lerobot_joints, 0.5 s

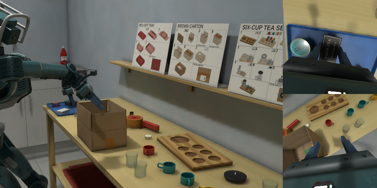R joints 129 61 -125 124 -114 60 70, 508 -257 251, 67 0 -74, -1 -100 -1, 70. L joints 107 98 -127 72 -82 53 -13, 333 695 36, 28 8 -96, 26 -97 0, 52. Torso joints 362. Base. Camera 462 -1701 616, 16 96 -21, 99 -16 1
{"right_j1.pos": 129.1, "right_j2.pos": 60.8, "right_j3.pos": -125.3, "right_j4.pos": 123.6, "right_j5.pos": -114.4, "right_j6.pos": 60.2, "right_j7.pos": 70.3, "right_grip.pos": 64, "left_j1.pos": 106.6, "left_j2.pos": 97.6, "left_j3.pos": -126.9, "left_j4.pos": 71.9, "left_j5.pos": -82.0, "left_j6.pos": 53.4, "left_j7.pos": -12.6, "left_grip.pos": 47, "t1.pos": 361.6, "forward.pos": 0.0, "left.pos": 0.0, "turn_left.pos": 0.0}

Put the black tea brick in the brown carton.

{"right_j1.pos": 129.1, "right_j2.pos": 60.8, "right_j3.pos": -125.3, "right_j4.pos": 123.6, "right_j5.pos": -114.5, "right_j6.pos": 60.2, "right_j7.pos": 70.3, "right_grip.pos": 64, "left_j1.pos": 107.6, "left_j2.pos": 104.0, "left_j3.pos": -110.9, "left_j4.pos": 91.1, "left_j5.pos": -92.0, "left_j6.pos": 68.8, "left_j7.pos": -5.7, "left_grip.pos": 44, "t1.pos": 361.8, "forward.pos": 0.0, "left.pos": 0.0, "turn_left.pos": 0.0}
